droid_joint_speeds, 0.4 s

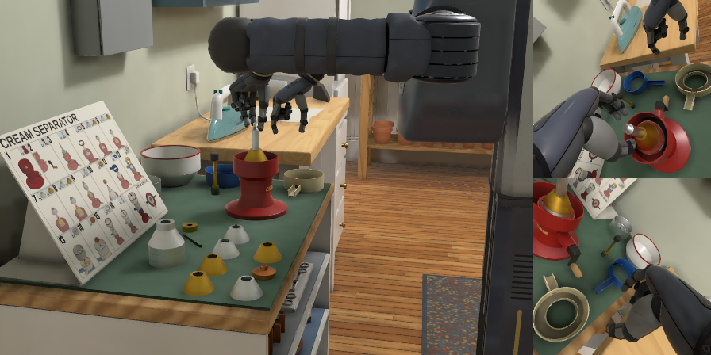R joints 90 99 -104 119 85 -41 -4, 425 -413 158, 0 -1 -100, 92 40 0, 37, tips 15 11 125, 15 83 126, 7 43 74, -10 40 66, -21 39 60. L joints 91 6 -93 100 62 -60 50, 465 -164 221, 1 -1 -100, -61 79 -2, 40, tips 15 -19 124, 24 -74 125, 6 -74 125, -10 -40 65, -22 -40 56. Torso joints 707. Base. Camera 156 1319 517, 18 -95 -27, -98 -19 0

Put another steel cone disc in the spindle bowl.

[0.00, 0.00, 0.00, 0.00, 0.00, 0.00, 0.00, 0.61, 0.000, 0.000, 0.000, 0.000, 0.000, 0.000, 0.000, 0.000, 0.000, 0.000, 0.000, 0.000, 0.000, 0.000, 0.000, -0.04, -0.01, -0.02, -0.03, 0.00, 0.01, -0.02, 0.58, 0.000, 0.000, 0.000, 0.000, 0.000, 0.000, 0.000, 0.000, 0.000, 0.000, 0.000, 0.002, -0.001, 0.000, 0.003, 0.000, 0.000, 0.000, 0.000]
